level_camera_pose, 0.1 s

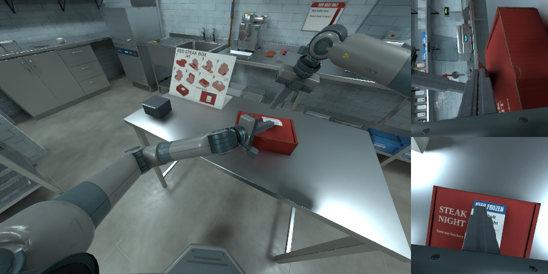R 297 328 524, -15 95 28, 94 22 -26, 0. L 264 363 438, 83 16 53, -6 98 -20, 0. Base. Head 4 45. Camera 487, 0 71 71, 100 0 0
R574582381485595528594522474000 L566591360583516553494598480000 B500500500 E500500

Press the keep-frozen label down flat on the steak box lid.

L565597358583516553494598480000
